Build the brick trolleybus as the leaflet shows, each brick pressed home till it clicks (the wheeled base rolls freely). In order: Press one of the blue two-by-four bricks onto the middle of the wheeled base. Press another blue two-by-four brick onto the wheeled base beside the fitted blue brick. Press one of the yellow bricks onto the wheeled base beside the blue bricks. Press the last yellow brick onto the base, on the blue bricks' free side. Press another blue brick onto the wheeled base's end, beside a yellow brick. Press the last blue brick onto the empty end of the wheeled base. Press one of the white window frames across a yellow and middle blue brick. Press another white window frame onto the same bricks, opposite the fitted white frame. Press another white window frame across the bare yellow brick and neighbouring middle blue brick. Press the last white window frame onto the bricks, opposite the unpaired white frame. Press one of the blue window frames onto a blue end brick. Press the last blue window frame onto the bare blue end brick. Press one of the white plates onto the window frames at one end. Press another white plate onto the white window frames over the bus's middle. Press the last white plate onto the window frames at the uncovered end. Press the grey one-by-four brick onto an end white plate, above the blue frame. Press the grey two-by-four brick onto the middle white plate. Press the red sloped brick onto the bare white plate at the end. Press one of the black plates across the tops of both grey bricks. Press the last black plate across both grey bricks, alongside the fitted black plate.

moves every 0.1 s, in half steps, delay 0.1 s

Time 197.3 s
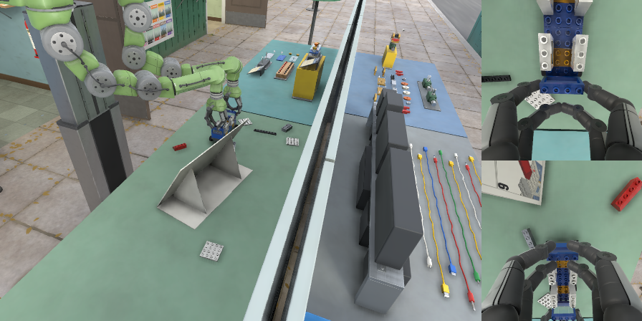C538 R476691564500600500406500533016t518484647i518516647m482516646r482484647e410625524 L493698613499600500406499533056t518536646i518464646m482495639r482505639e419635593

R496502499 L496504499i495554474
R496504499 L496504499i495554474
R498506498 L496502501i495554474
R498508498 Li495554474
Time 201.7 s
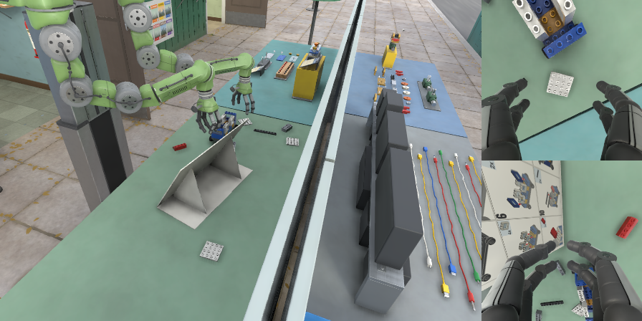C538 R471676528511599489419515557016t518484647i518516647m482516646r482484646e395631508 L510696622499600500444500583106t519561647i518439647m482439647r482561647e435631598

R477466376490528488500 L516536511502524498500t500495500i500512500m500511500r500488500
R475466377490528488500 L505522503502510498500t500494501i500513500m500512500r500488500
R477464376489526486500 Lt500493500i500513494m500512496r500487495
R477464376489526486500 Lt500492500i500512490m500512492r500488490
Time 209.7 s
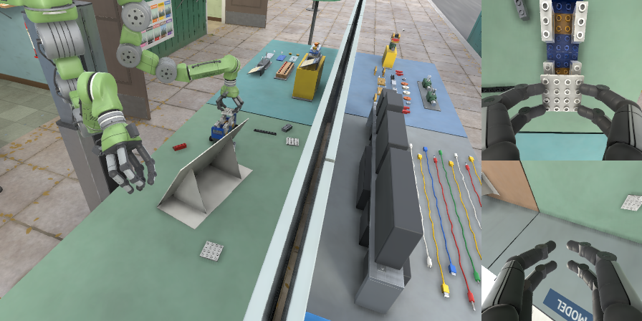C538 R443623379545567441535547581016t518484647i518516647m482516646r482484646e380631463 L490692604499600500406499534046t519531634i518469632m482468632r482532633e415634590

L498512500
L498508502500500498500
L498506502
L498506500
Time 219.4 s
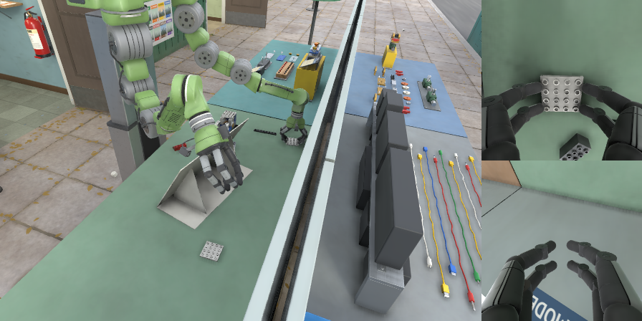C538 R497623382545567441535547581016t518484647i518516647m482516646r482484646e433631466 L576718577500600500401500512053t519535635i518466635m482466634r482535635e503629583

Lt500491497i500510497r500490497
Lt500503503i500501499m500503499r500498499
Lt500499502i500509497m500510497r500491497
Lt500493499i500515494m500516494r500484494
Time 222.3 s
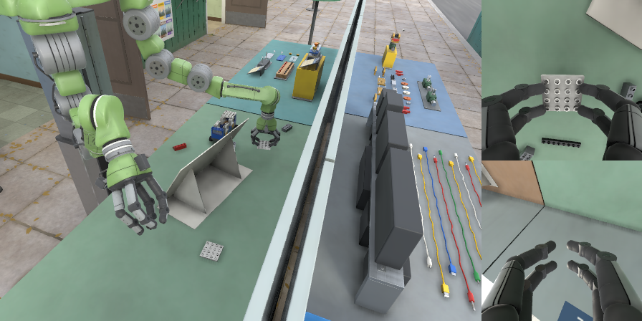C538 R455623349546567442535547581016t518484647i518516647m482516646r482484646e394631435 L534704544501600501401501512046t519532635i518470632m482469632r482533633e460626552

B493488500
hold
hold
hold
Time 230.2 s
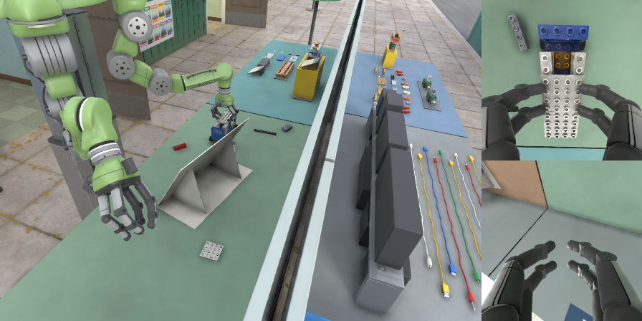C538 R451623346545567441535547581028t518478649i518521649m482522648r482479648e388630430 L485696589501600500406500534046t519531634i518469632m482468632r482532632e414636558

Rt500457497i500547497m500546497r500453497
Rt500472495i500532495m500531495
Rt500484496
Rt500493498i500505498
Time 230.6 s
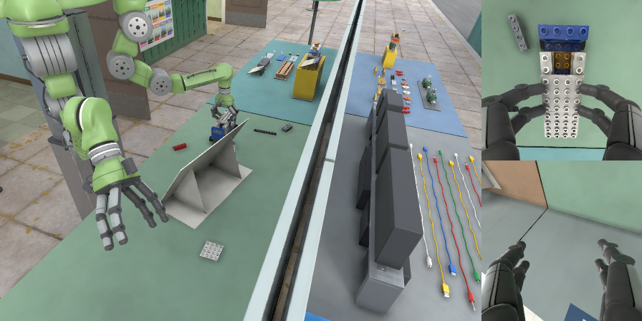C538 R451623346545567441535547581121t519432648i518569649m482569649r482431648e388630430 L485696589501600500406500534046t519531634i518469632m482468632r482532632e414636558

hold
Rt500501500 Lt500493499i500511496m500512496r500487496
Lt500498500i500503499m500504499r500496499
Lt500501501i500499501m500500501r500501501
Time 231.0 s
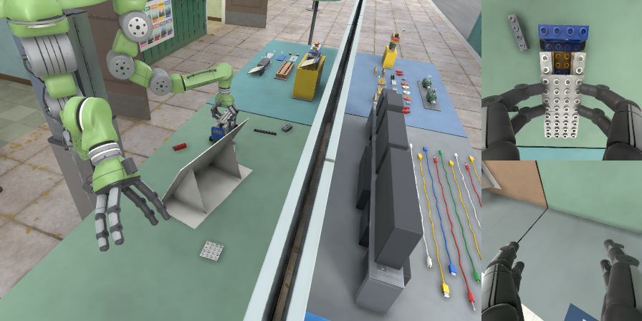C538 R451623346545567441535547581126t519425647i518574647m482573647r482427647e388630430 L485696589501600500406500534046t519531634i518469632m482468632r482532632e414636558

Li500499502m500499502r500502502
Lt500503503i500498504m500498504r500503504
Lt500504504i500498503m500497504
Lr500502503
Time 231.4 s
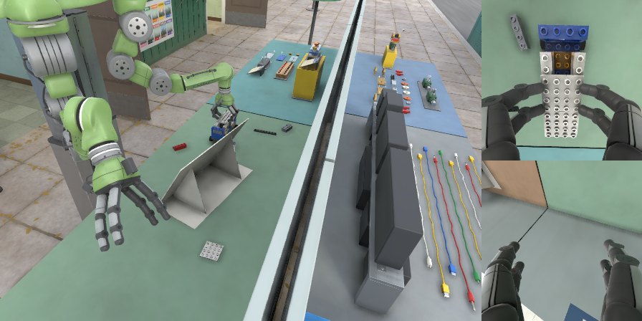C538 R451623346545567441535547581126t519426647i518574647m482574647r482427647e388630430 L485696589501600500406501534048t519532634i518468634m482467634r482534634e414636558

Lt500504503i500498502r500502503
R501504506500498502500t500503500i500497500m500497500r500503500 L496500503i500499501
R511524516500492512500t500509500i500491500m500492500r500508500 L496474503t500505502r500502502
R522550530500482522500t500512500i500489500m500489500r500511500 L504442501499502496500t500504501m500501500r500501500
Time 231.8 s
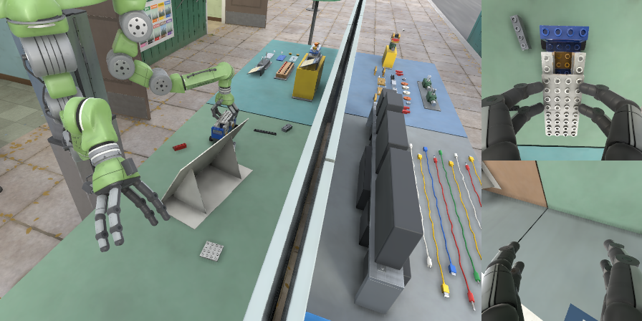C538 R452623346545567442535547581126t519427647i518573647m482573647r482427647e388630430 L485695589501600500406501534051t519533637i518466637m482465637r482535637e414635558

R530572543500474531500t500510499i500489499m500490499r500510499 L532410498503504485500m500500499r500500499
R536586550501468536500t500507499i500489499m500490499r500510499 L558398493505506475500t500500499i500499500m500499500
R537592554503464540500t500506500i500489500m500490500r500511500 L583396488508508466500i500498500r500500499
R537590556503462538500t500505500i500488500m500489500r500512500 L597398488511510459500t500500499m500499500
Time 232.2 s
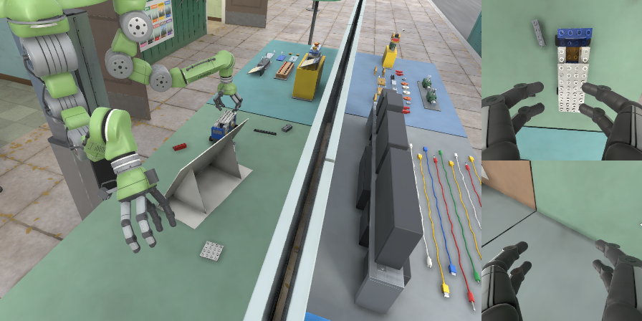C538 R459641356538578451504552586099t519441646i518557646m482557647r482443646e390632435 L494676588514599503408512538055t519536638i518465637m482465637r482536637e416630558

R537586556505460536500t500506500i500487498m500488500r500512499 L602394489512512457500
R535584558507460535500t500507500i500488494m500489496r500512495 L600388489512510455500
R534580561508458533500t500508500i500490492m500488491r500512490 L597380486514510455500
R534578561508458531500t500509499i500495493m500494494r500506493 L593376485514510457500
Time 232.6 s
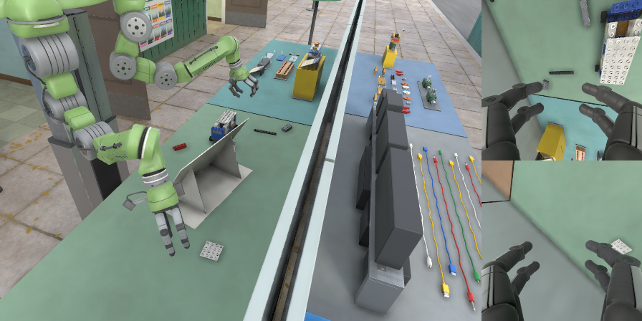C538 R466658367529588462470546584078t518448646i518542644m482545646r482456645e393632436 L515656585541591508417533545056t519536637i518464637m482464637r482536637e421628559

R534578561509458529500t500509495i500497495m500496493r500503494 L581380485515508459500
R532574561511456526500t500509492r500501498 L569390487513506463500
R532572561513456524500t500508496i500496499m500496499r500505499 L549412491511506471500
R532568561515456524500t500512499i500484495m500484495r500516495 L531438494507504480500
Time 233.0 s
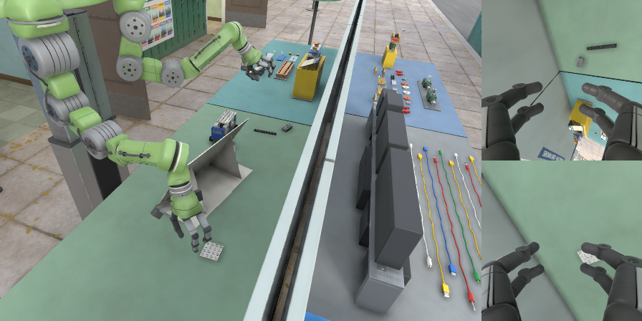C538 R474675381518596476435529570060t518460642i518536637m482536637r482464637e399632437 L534630582566574514433550555056t519536637i518464637m482464637r482536637e429625559

R530566564516454521500t500501498i500501500m500500499r500499500 L513468495504502489500
R528564562516454519500t500501498i500498499m500497498r500502499 L502490500
R524562554515460515500t500496496i500509502m500509502r500491502 L498498500500500498500
R521556545514468512500
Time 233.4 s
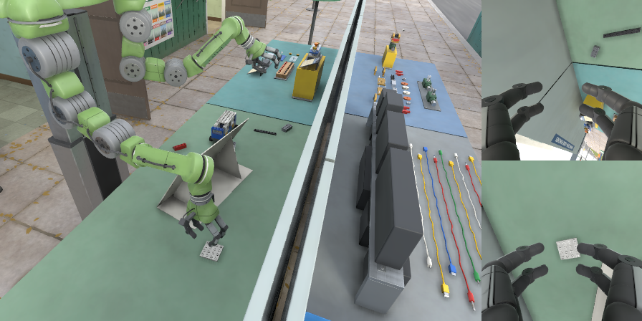C538 R480691395506599491412509546049t518466639i518531635m482531635r482469635e408630437 L539621581573567515438554558056t519536637i518464637m482464637r482536637e432624559

R514550530509478506500m500505501
R505538515505488503500
R499520506
R498504502e502498500 Le506506501
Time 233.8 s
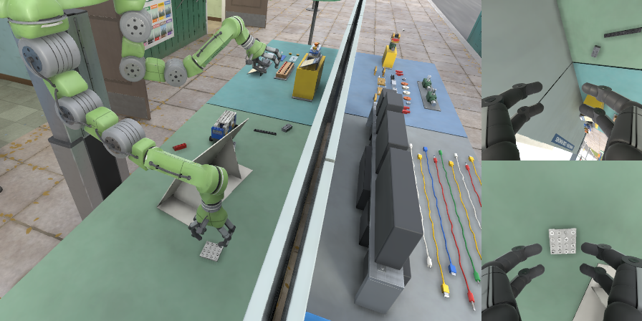C538 R484702402499600499405500530056t518464636i518536636m482536636r482464636e415629436 L539621581573567515439554557056t519536637i518464637m482464637r482536637e432625559

hold
hold
hold
hold
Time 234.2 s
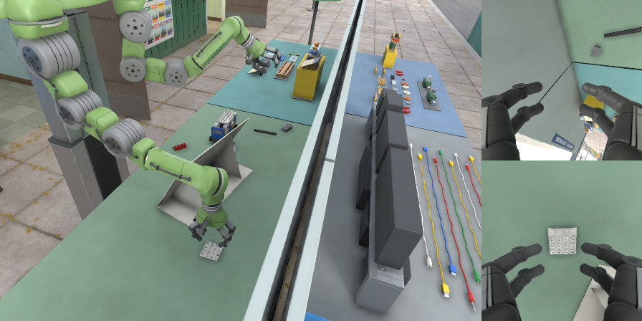C538 R484703403500600499405500530056t518464636i518536636m482536636r482464636e415629436 L539621581573567515439554557056t519536637i518464637m482464637r482536637e432625559

R498498498
hold
R498496498
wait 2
R496504501502500500500
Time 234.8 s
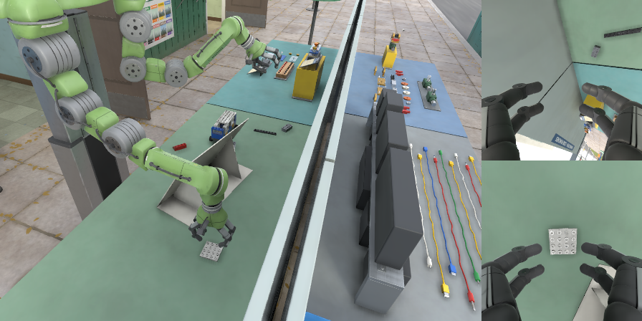C538 R484702402500600499405500530056t518464636i518536636m482536636r482464636e415629436 L539621581573567515439554557056t519536637i518464637m482464637r482536637e432625559

R494524503
R493546503
R494550503
R496542501
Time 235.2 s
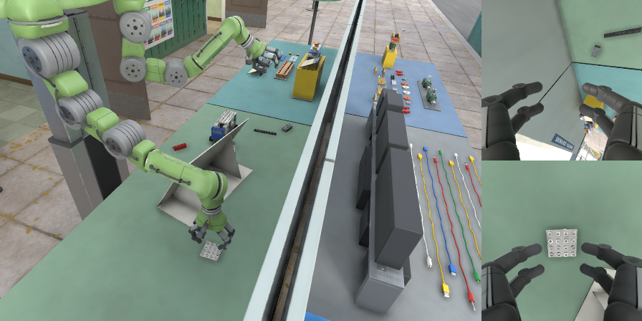C538 R483708403500600500405500530056t518464636i518536636m482536636r482464636e415630435 L539621581573567515439554557056t519536637i518464637m482464637r482536637e432625559

R498536500
R496536501
R498526500
R498516500
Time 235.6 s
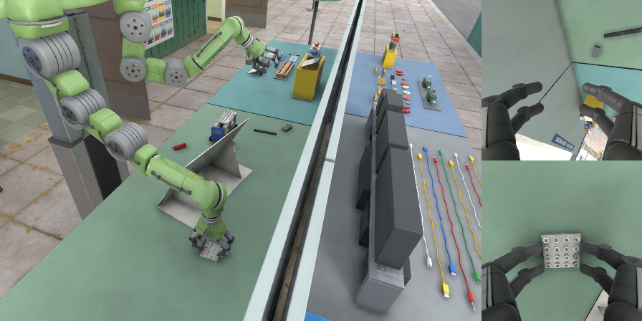C538 R483717403500600500405500530056t518464636i518536636m482536636r482464636e417632435 L539621581573567515439554557056t519536637i518464637m482464637r482536637e432625559

hold
hold
R496500501
Ri500497496m500497496r500503496
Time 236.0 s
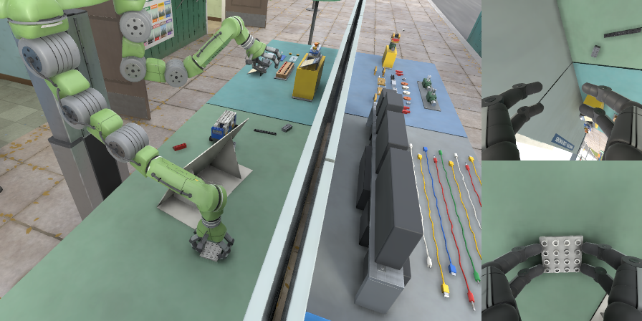C538 R483719403500600500405500530056t518464636i518536636m482536636r482464636e417632435 L539621581573567515439554557056t519536637i518464637m482464637r482536637e432625559

Ri500491494m500491494r500500499
Ri500488495m500488495
Rt500503499i500498500m500498500r500505499
Rt500510497i500492499m500492499r500514496
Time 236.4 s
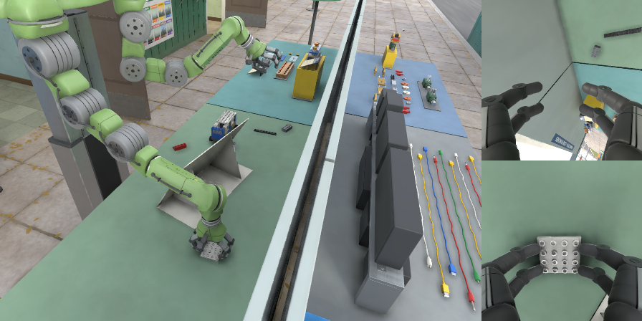C538 R483719403500600500405500530053t518462636i518531632m482531632r482462635e417632435 L539621581573567515439554557056t519536637i518464637m482464637r482536637e432625559

Rt500515495i500486496m500486496r500522493
Rt500514496i500481494m500481494r500521493
R496492501i500480493m500480493
R496482501r500520494
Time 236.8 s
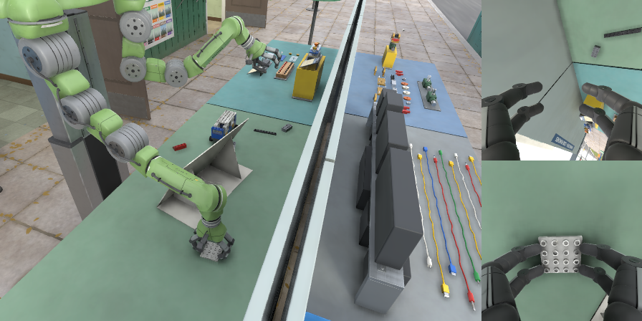C538 R483719403500600500405500530053t518464635i518533634m482533634r482464635e417632435 L539621581573567515439554557056t519536637i518464637m482464637r482536637e432625559

R498460500
R498442500
R498440498
R498448500
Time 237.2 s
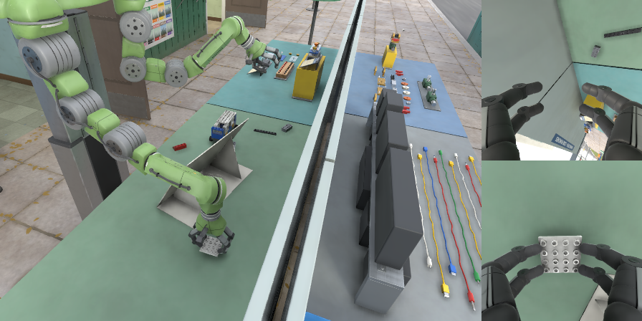C538 R483710403500600500405500530053t518464636i518533634m482533634r482464635e415631436 L539621581573567515439554557056t519536637i518464637m482464637r482536637e432625559

R498468500
hold
hold
hold
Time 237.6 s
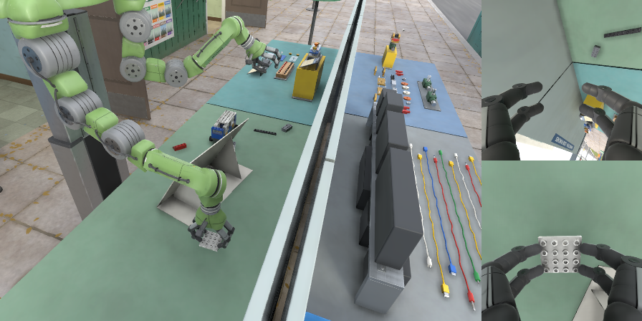C538 R483704403500600500405500530053t518464636i518533634m482533634r482464635e414630436 L539621581573567515439554557056t519536637i518464637m482464637r482536637e432625559

R503472504499506496500
R507442507498512490500
R512416510495518485500
R514402512495522483500
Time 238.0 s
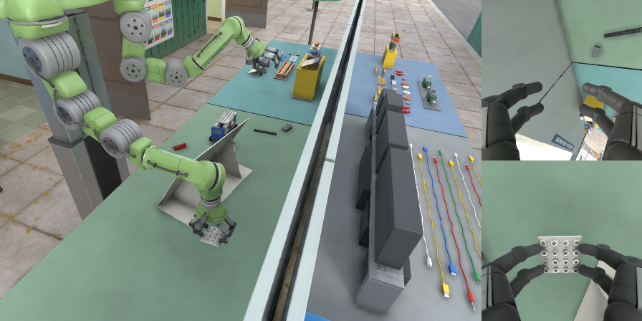C538 R485697404505600499407505536053t518464636i518533634m482533634r482464635e412630437 L539621581573567515439554557056t519536637i518464637m482464637r482536637e432625559

R517392513496524480500
R516388511496526480500
R516388511497526482500
R517388513499524482500
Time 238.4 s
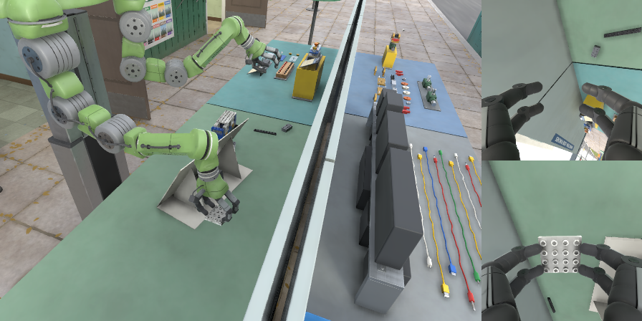C538 R489673406519598493417520552053t518464636i518533634m482533634r482464635e408628441 L539621582573567515439554557056t519536637i518464637m482464637r482536637e432625559

R515386514500524480500
R512386512500524480500
R512390512501520482500
R512402510501518484500
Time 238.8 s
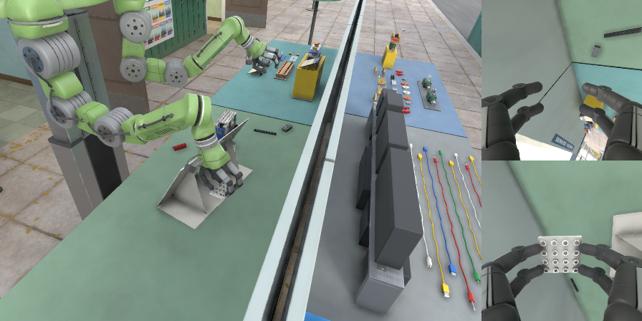C538 R493646409533594487433533566053t518464636i518533634m482533634r482464635e408622442 L539621581573567515439554557056t519536637i518464637m482464637r482536637e432625559

R507424507501514486500
R505446505500510490500
R503472504
R498490500i500480492m500480492
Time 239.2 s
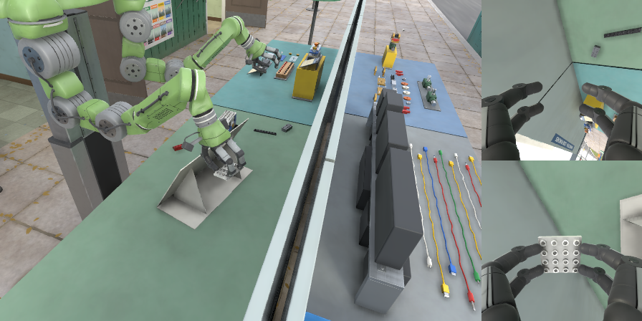C538 R495633410539591484441537571053t518464636i518533634m482533634r482464635e410618443 L539621581573567515439554557056t519536637i518464637m482464637r482536637e432625559

hold
hold
hold
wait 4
B499502500
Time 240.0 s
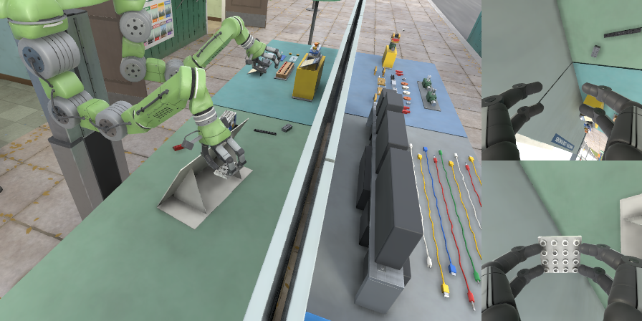C538 R495633410539591485441537571053t518464636i518533634m482533634r482464635e410618443 L539621581573567515439554557056t519536637i518464637m482464637r482536637e432625559

B498507500
R496498503500502498500 B495515500
Rt500513497r500520495 B492524499
R498496511500500500500 B490532499
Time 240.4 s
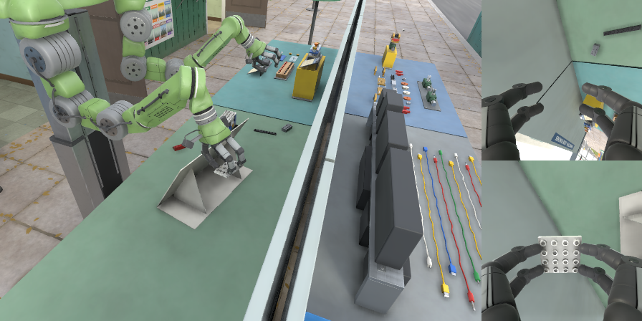C538 R495634415539591485442537572053t518464636i518532634m482533633r482464635e410618449 L539621586573567515439554558056t519536637i518464637m482464637r482536637e432625565

B488539500
B486545500
B484550500
B483554499
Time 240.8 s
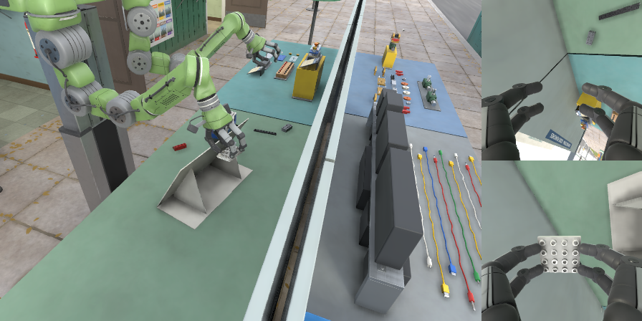C538 R496633433539591485441537572052t518463637i518532633m482532633r482463636e411618463 L540621604573567515439554557056t519536637i518464637m482464637r482536637e433625579

B482558499
B482560499
Rt500515495i500482492r500522493 B481561500
B481560500
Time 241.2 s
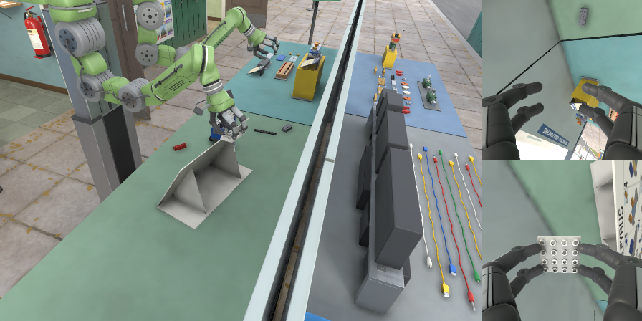C538 R497633459539591485442537572052t518463637i518532633m482532633r482463636e412618488 L541621630573567515439554558056t519536637i518464637m482464637r482536637e435625605

B482559500
B483556499
B483553499
B484548499
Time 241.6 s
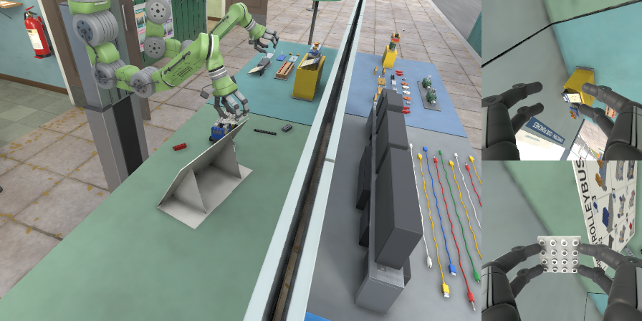C538 R499633486539591484442537572052t518463637i518532633m482532633r482463636e413618515 L543622657573567514439554558056t519536637i518464637m482464637r482536637e436625632

B487543500
B489536500
B491529500
B493522500
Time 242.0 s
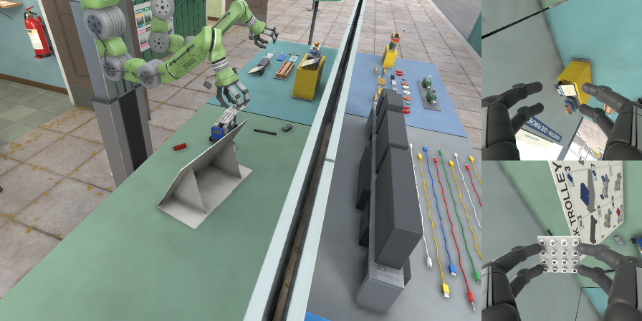C538 R500633504539591484442538572052t518463637i518532633m482532633r482463636e414618535 L544622675573567514439554558056t519536637i518464637m482464637r482536637e437625651

B496514500
hold
hold
hold
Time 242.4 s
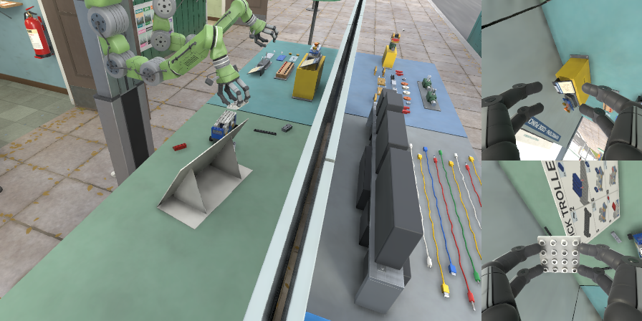C538 R500633509539591484442538572052t518463637i518532633m482532633r482463636e415618542 L545622680573567514439554558056t519536637i518464637m482464637r482536637e438625658

R490520520501496504500 B500501500
R483540552500490510500
R478558577499484514500
R474570590497482517500
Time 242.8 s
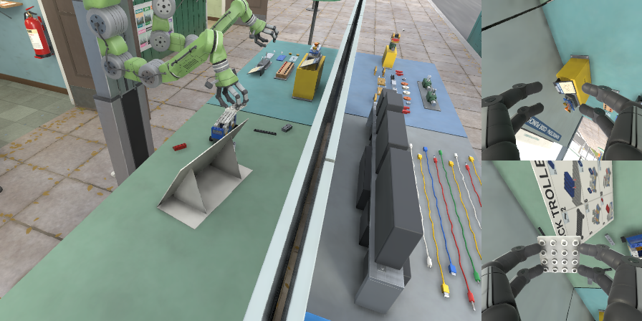C538 R498640515535593486437534569052t518463637i518532633m482532633r482463636e413620544 L544621679573567515439554558056t519536637i518464637m482464637r482536637e438625658

R470576591499482518500
R468578589501480518500
R470576587501480518500
R469574585503480518500
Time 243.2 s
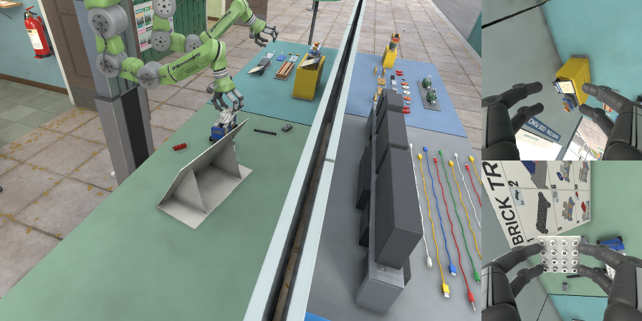C538 R492656536524596490423526559052t518463637i518532633m482532633r482463636e407626552 L545621680573567514439554558056t519536637i518464637m482464637r482536637e438625658

R468574589503480518500
R468572591503480518500
R468570591505480517500
R470570587505480515500
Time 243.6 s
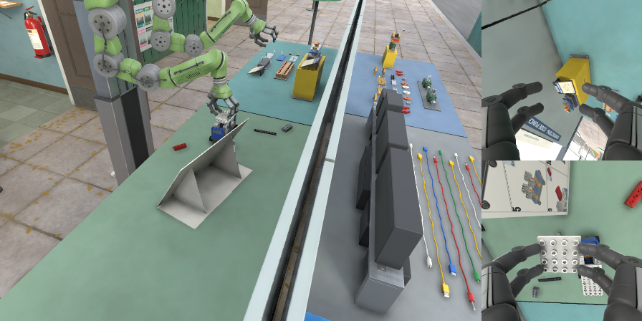C538 R485672555512599494413514547052t518463637i518532633m482532633r482463636e403631558 L545621680573567515439554558056t519536637i518464637m482464637r482536637e438625658

R472570577505482513500
R477564563504484511500
R484554544505490507500
R490542524505494503500
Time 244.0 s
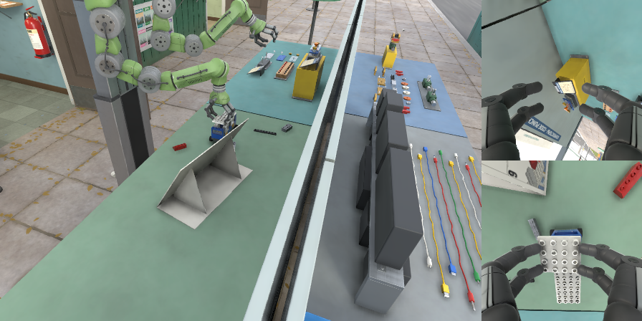C538 R480687571503600497407504535052t518463637i518532633m482532633r482463636e402636563 L545621680573567514439554558056t519536637i518464637m482464637r482536637e438625658

R494524509
hold
R498498498
R498498498500500500500
hold
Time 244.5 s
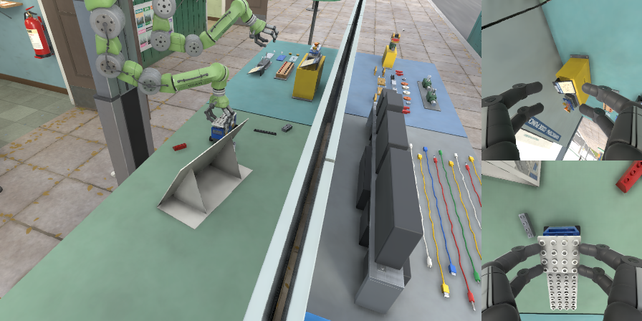C538 R479692573502600499406502534052t518463637i518532633m482532633r482463636e402638563 L545621680573567514439554558056t519536637i518464637m482464637r482536637e438625658

hold
hold
hold
R497498496
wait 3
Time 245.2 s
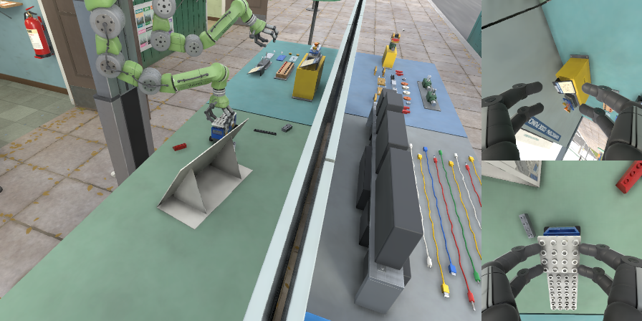C538 R479692573502600499406502534052t518463637i518532633m482532633r482463636e402638563 L545621680573567514439554558056t519536637i518464637m482464637r482536637e438625658

R494504499499500496500
R492510500497500493500
R492512500
R496508499
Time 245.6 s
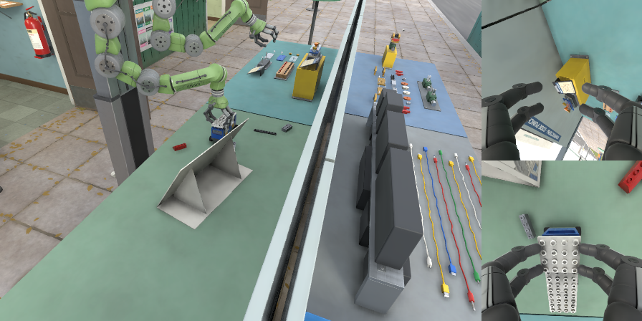C538 R479693573505600497406506534052t518463637i518532633m482532633r482463636e400639563 L545621680573567514439554558056t519536637i518464637m482464637r482536637e438625658

R496508501
R498506500
R500504500
hold
